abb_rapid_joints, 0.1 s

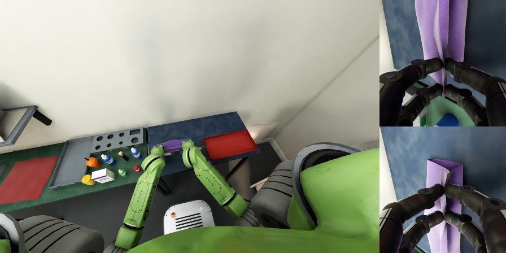R joints -30 -45 57 86 138 76 11, 460 -70 66, 62 0 -79, -79 0 -62, 0, tips 18 -5 147, 18 9 147, -18 8 146, -18 -6 146. L joints -24 -39 42 99 6 -79 49, 458 100 66, 61 1 -79, -79 0 -61, 0, tips 18 7 146, 18 -8 145, -18 -6 147, -18 9 146. Torso joints 798. Base. Head -11 54. Camera 102 -14 785, 57 -11 -81, -20 -98 0
T_ROB_R: MoveAbsJ [-29.9,-45.1,57.2,85.6,138.4,76.5,11.4], vmax, fine, tool0;
T_ROB_R: g_MoveTo 0.0;
T_ROB_R: Set_thumb [18.2,-5.0,147.3];
T_ROB_R: Set_index [18.4,8.7,146.9];
T_ROB_R: Set_middle [-18.4,8.0,146.0];
T_ROB_R: Set_ring [-18.4,-6.4,145.7];
T_ROB_L: MoveAbsJ [-24.0,-39.2,42.1,98.9,6.4,-79.5,48.6], vmax, fine, tool0;
T_ROB_L: g_MoveTo 0.0;
T_ROB_L: Set_thumb [18.4,7.2,146.1];
T_ROB_L: Set_index [18.4,-7.7,145.4];
T_ROB_L: Set_middle [-18.4,-6.1,147.5];
T_ROB_L: Set_ring [-18.4,8.9,146.2];
Set_torso [797.9];
Set_base [0.0,0.0,0.0];
Set_head [-11.4,54.5];

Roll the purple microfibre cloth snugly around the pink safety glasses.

T_ROB_R: MoveAbsJ [-34.4,-47.5,50.3,88.7,133.6,65.1,25.2], vmax, fine, tool0;
T_ROB_R: Set_thumb [18.1,19.4,132.7];
T_ROB_R: Set_index [18.4,-24.7,126.3];
T_ROB_R: Set_middle [-18.4,-22.8,127.3];
T_ROB_R: Set_ring [-18.4,23.7,127.2];
T_ROB_L: MoveAbsJ [-28.4,-42.6,35.7,101.3,-6.6,-65.6,53.3], vmax, fine, tool0;
T_ROB_L: g_MoveTo 0.6;
T_ROB_L: Set_thumb [18.3,-13.9,134.0];
T_ROB_L: Set_index [18.4,21.5,128.1];
T_ROB_L: Set_middle [-18.4,27.9,125.1];
T_ROB_L: Set_ring [-18.4,-23.3,126.6];
Set_base [-0.1,0.0,0.0];
